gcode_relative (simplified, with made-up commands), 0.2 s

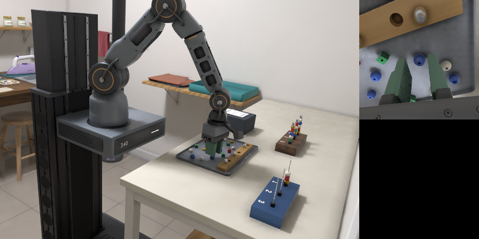R 421 151 40, -1 0 -100, -14 -99 0, 26. Base. Camera 829 -760 477, -50 81 -32, 84 54 8

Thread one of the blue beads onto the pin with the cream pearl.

G91 G1 X0.0 Y0.0 Z-8.5
